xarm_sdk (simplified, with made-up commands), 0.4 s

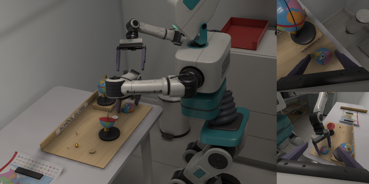R 463 -50 975, -20 73 -65, 98 21 -7, 128. L 463 34 778, 34 -23 -91, -56 -83 0, 108. Base. Camera -430 1705 2018, 38 -77 -52, -92 -39 -8
right.set_servo_cartesian([463.2, -50.1, 974.9, -173.9, -49.0, 97.4])
right.set_gripper_position(850)
left.set_servo_cartesian([462.9, 33.6, 777.7, 179.9, -24.0, -34.2])
left.set_gripper_position(715)
base.move(0.0, 0.0, 0.0)

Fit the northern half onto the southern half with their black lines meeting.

right.set_servo_cartesian([463.2, -50.0, 975.0, -173.9, -49.0, 97.4])
left.set_servo_cartesian([463.5, 33.0, 776.1, 179.9, -24.0, -34.2])
left.set_gripper_position(476)
